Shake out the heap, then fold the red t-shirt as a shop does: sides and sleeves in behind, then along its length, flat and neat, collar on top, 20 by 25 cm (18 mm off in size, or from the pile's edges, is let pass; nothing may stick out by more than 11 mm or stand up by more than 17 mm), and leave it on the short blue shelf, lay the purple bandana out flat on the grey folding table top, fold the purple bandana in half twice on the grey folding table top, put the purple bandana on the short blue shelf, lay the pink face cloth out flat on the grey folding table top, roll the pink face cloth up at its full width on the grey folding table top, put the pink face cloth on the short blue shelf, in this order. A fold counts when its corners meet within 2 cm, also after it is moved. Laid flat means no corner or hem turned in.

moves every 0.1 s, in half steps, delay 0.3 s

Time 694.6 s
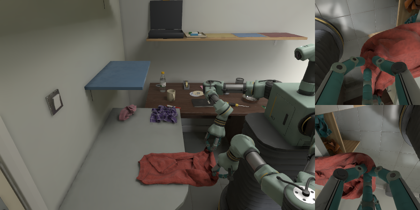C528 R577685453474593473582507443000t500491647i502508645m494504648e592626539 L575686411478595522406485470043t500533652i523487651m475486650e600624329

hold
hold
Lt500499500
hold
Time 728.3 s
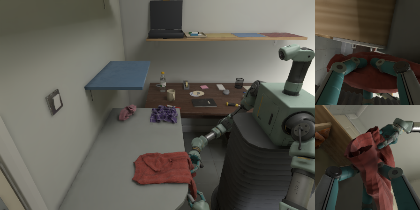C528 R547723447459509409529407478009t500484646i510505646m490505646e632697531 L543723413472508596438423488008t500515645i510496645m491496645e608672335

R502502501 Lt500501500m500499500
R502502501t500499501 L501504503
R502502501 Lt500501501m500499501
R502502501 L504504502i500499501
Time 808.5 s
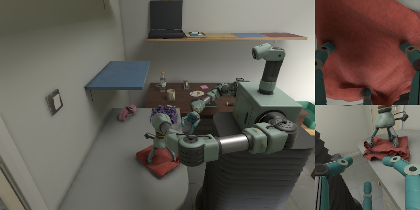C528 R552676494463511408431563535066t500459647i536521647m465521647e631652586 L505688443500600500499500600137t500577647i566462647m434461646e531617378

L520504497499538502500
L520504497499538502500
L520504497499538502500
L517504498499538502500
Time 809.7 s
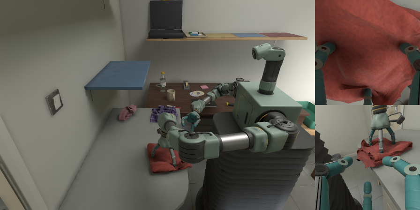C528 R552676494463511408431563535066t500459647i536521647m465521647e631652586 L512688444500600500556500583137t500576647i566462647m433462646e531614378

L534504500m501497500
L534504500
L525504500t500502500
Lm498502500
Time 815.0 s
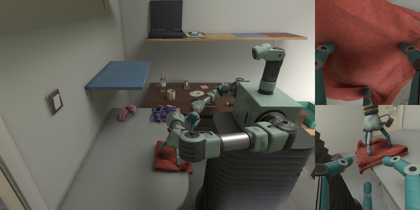C528 R552676494463511408431563535066t500459647i536521647m465521647e631652586 L523688445500600500573500569136t500576646i566462647m436462647e531612377

Lm498504500
Lt500501500m497504500
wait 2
L506494497m498503500
R502500496 L505478496
R503504495501500503500e505520491 L505452496m498502500
R503506495500500504500e508528486 L502424496
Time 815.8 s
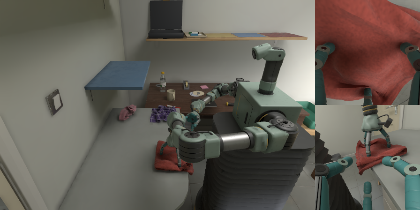C528 R552676494463511408431563535066t500459647i536521647m465521647e631652586 L524688445500600500573501568137t500577646i566462647m434463647e531612377

R504510493499500506500e511534483 L506406489508500502500m500498500
R504512493499500506500e511534481 L508402477518498505500t500499501m501497500
R502512492499500506500 L511424472520498504500
R502506492 L508456477t500499500
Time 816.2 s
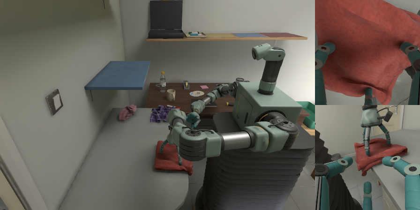C528 R552677493463511408430562535066t500459647i536521647m465521647e631654585 L524682444500600500573500569138t500578646i566462647m432465647e532608376

L504482489
hold
hold
hold
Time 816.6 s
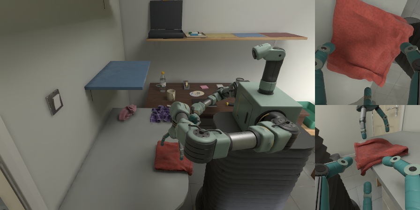C528 R553679492463509408428560535066t500459647i536521647m465521647e633659582 L525669441497600509572495569138t500577647i566462647m433462647e535602366

hold
hold
hold
L499500497
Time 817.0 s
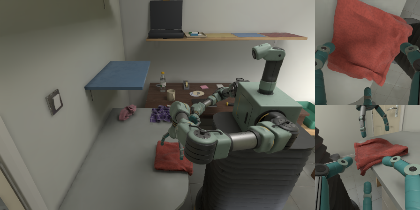C528 R552679492463508408428560535066t500459647i536521647m465521647e633659582 L525668441498600510572495569138t500577647i566462647m433462647e535602366

hold
hold
hold
hold
R502504496499500502500t500494500i505503500m494503500 L509480480512500502500t500495500i496502500m505502500
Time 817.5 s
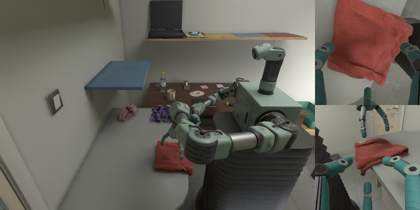C528 R552679492463508408428560535066t500459647i536521647m465521647e633659582 L525669441498600510572495569138t500577647i566462647m433462647e535602366

R503508495498500504500t500485500i513507500m487507500e505522487 L515466460527500505500m509504500
R504510493t500478500i519511500m481511500e508530481 L521464445539500508500t500496500i496502500m504502500
R505508491500500504500t500480499i518510499m482510499e510530482 L522474443544498511500t500498500i497502500m503502500
R504508493t500488499e508528481 L522486443547498510500t500498500i497502500m502501500
R501508494500500504500e507526483 L521490445547498510500t500498500i497502500
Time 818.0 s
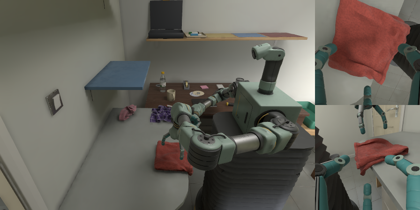C528 R552680492463507408427559534085t500449647i543525647m456525647e634660582 L526665438496598518572490568127t500572647i563464647m440465647e537602360

R500506496t500499500i502501500m498501500e505524482 L523494444547498510500t500497500
R503506495500500504500e505524482 L524494443547498510500t500496501i494504501m506503501
R502508496500500504500e506520485 L526496444547498510500t500498500i499500500m500500499
R503508495 L527498446548498508500t500496501i494503501m506503501
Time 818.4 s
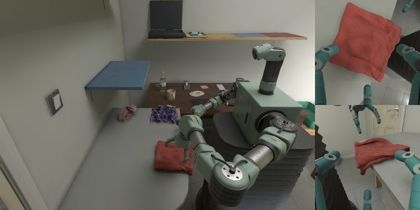C528 R553682491462506408426558534117t500433646i558533646m442533646e636665579 L529663429490590544573476565121t500569647i559466647m441466647e549611338

R503508495498500504500 L529504447548498508500t500501499i502499499m498499499
R503506495498500504500e504520484 L531508447548498508500
R502506496498500504500e506524481 L534514446547498510500
R502506496500500504500e506524481 L537518445547498510500
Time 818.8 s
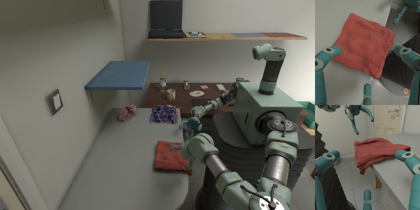C528 R553683490462505408425556534118t500433646i558534647m442533647e637668576 L533662421486574566573463557112t500565647i555468648m445468647e568620320

R502506496e504520484 L532522449543498510500
R502506496500500504500e502514488 L529524455539496508500m499500500
R501506498e500510491 L522522464532496508500
R501504498 L518516476524498506500
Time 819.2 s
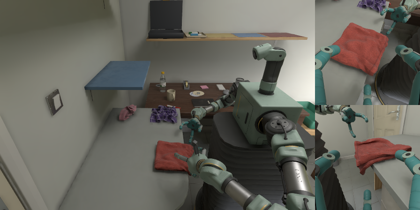C528 R553684489462504407424555533118t500433646i558534647m442533647e638671573 L538664413483555582575453547118t500567646i558467647m443467647e590623309

L511512483518500505500e523512496
R503500499 L509508491514500503500e514516499
L508508493512500502500
R503500499 L510506494511500501500
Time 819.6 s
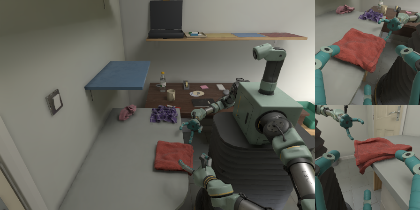C528 R553686489462503407423554533118t500433646i558534647m442533647e639673572 L542668406479536591576448539118t500568646i558467646m442467647e601623306

R503500499499500502500 L508506493510500503500
L507506495510500503500e513522500
R500500500 L508506493511500504500e520534502
R501500498 L509510496514502503500e529558505
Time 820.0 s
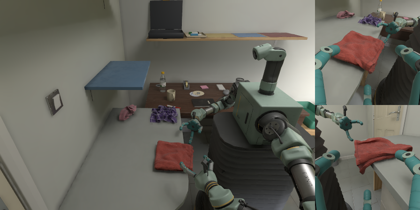C528 R553686489462503407423554533118t500433646i558534647m442533647e639674572 L543669405478529593577446535118t500568646i558467646m442467647e603625305

R501502498499500502500 L511518492517500502500e543580510
R504504497 L511526488517498502500e553592515
R504506497500500504500 L511530483517496502500e559596521
R504506497 L512536482518498505500e559600530
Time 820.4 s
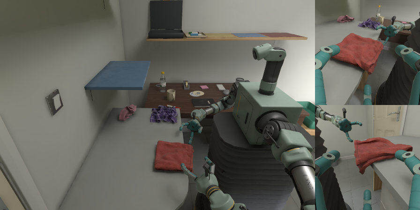C528 R553686488462503407422553533118t500433646i558534647m442533647e639674571 L544670404478523595578445531118t500568646i558467646m442467647e606630306

R502508496500500504500 L513556484520498504500e567632553
R500510496500500504500e504520480 L514572487522498505500e573656579
R501510494e507526474 L512576491519498503500e567654591
R502506496498500504500 L507560495514498503500e547622585
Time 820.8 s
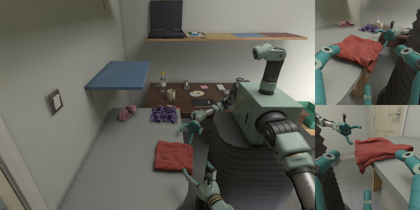C528 R553688488462502407421552533118t500433646i558534647m442533647e639676570 L545676401477512597579444526118t500568646i558467646m442467647e615645309

R503504499 L505534498e525572555
L502514501
hold
hold
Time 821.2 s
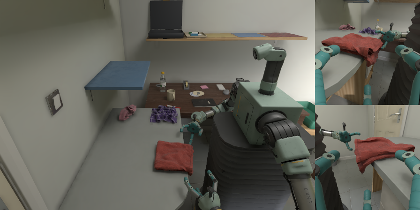C528 R553689487462501407420551533118t500433646i558534647m442533647e640679566 L547686400476501597579443521118t500568646i558467646m442467647e626669322

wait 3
L502496501
R501498503 L501496503
hold
L501496503
hold
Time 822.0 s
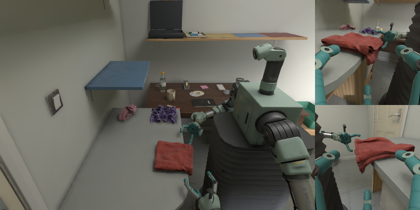C528 R553690487462500407420550533118t500433646i558534647m442533647e641680566 L547688400475500597579443520118t500568646i558467646m442467647e628673325

hold
L502498501
Rt500499500i501500500m499501500 Lt500501500i501499500m499499500
R499498497t500496500i503502500m497502500 L499498506t500506500i505497500m495497500
R495500493502502501500 L493498512499496502500e502516517
R490502485502506501500 L488500523501492503500e506532531
R485504478502508501500 L482500533500486504500e510540540
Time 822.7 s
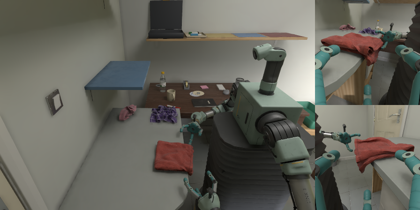C528 R553690487462500407420550533119t500433646i558534647m441534647e641680566 L547688400475500597579443520119t500568646i558467646m442466647e628674325

R483504473499510502500 L480500541499486506500
R481502469499510502500 L481500544497486505500
R480502466500508500500 L483500548497488505500
R479500463500508500500 L486500547499490506500
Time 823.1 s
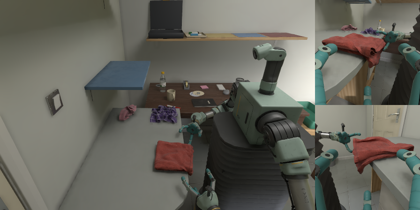C528 R551690485460501408421550535125t500429646i561535647m439535647e640681565 L545688403472500596579444523130t500574646i563464647m437464647e628678329

R483500461 L488498548498492508500
R486500458500506500500 L492498548498492508500
R493498455 L496498550497494505500
R495498454 L500498550
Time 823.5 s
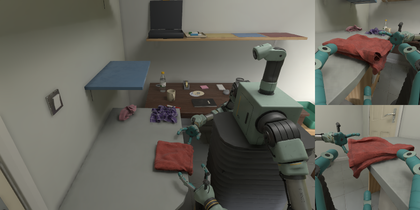C528 R547691480456500410422550539125t500429646i561535647m439535647e638684561 L541689411465500594579447530130t500574646i563464647m437464647e628682334

R496496452 L502498551
R498498453 L504500550
R501498457 L505500546
R500498466 L505498537
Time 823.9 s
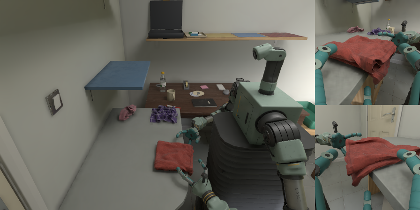C528 R545691473453500412423550541125t500429646i561535647m439535647e635687558 L540689419462500592580450533130t500574646i563464647m437464647e627686338

R501498478 L504498523
hold
R502498496
hold
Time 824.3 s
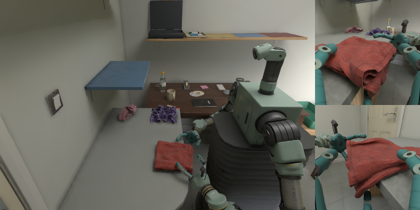C528 R545691466453500412423550541125t500429646i561535647m439535647e631689555 L540689427461500592580450533130t500574646i563464647m437464647e626688341

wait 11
Rt500508500i496498500m504498500 Lt500493500i495502500m504502500
L500498500
Rt500506500i496498500m504498500 Li496502500m504502500
Rt500501500i496498500m504497500 Li496503500m504502500
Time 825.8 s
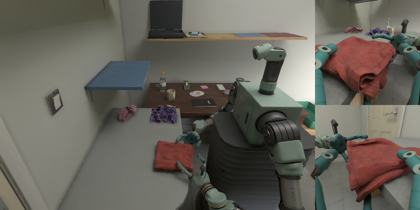C528 R545691464453500412423550541125t500429646i561535647m439535647e631689555 L540689429461500592580450533130t500574646i563464647m437464647e625689341

Ri496497500m504497500 Lt500499500i496503500m504502500
Rt500501500i496497500m504497500 Lt500498500i496503500m504503500
R503496499499498502500t500502500i496497500m505498500 L504498500499502502500t500497500i495503500m504503500
R503496499499496502500t500503500i496498500m505498500 L505500498499504502500t500497500i495503500m504503500
